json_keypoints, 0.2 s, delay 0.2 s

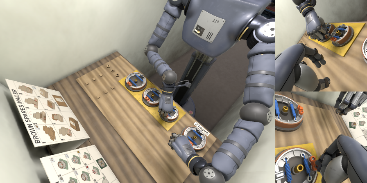R 447 119 86, 2 2 -100, 70 71 3, 0, tips 21 44 80, 17 47 124, 6 43 74, -10 40 67, -23 39 60. L 565 273 143, 1 -24 -97, 44 87 -21, 31, tips 15 -24 124, 24 -70 125, 7 -70 126, -10 -40 66, -22 -39 60. Base. Camera 806 240 800, -39 -40 -83, -75 66 3
{"right": {"points": [444.1, 116.6, 205.8, 440.0, 112.0, 85.5, 454.0, 126.2, 86.1], "thumb": [21.3, 43.9, 80.5], "index": [17.4, 46.7, 124.1], "middle": [6.1, 43.4, 74.0], "ring": [-10.2, 40.1, 66.6], "little": [-22.5, 38.7, 59.7]}, "left": {"points": [563.6, 301.7, 259.8, 576.6, 295.1, 137.9, 554.0, 250.3, 148.7], "thumb": [15.4, -23.6, 124.3], "index": [23.7, -69.7, 125.3], "middle": [6.8, -70.1, 125.7], "ring": [-9.8, -40.2, 65.8], "little": [-21.6, -39.1, 59.7]}, "base": [0.0, 0.0, 0.000]}

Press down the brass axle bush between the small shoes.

{"right": {"points": [411.7, 118.0, 213.8, 407.8, 113.3, 93.5, 421.9, 127.5, 94.2], "thumb": [21.3, 44.4, 80.6], "index": [17.4, 48.7, 125.1], "middle": [6.1, 43.4, 73.9], "ring": [-9.7, 40.4, 67.3], "little": [-22.5, 38.0, 60.0]}, "left": {"points": [563.2, 301.4, 260.5, 576.2, 294.9, 138.7, 553.6, 250.1, 149.5], "thumb": [15.5, -23.5, 124.3], "index": [23.6, -69.1, 125.3], "middle": [6.8, -70.2, 125.6], "ring": [-9.8, -40.2, 65.1], "little": [-21.4, -39.1, 59.7]}}
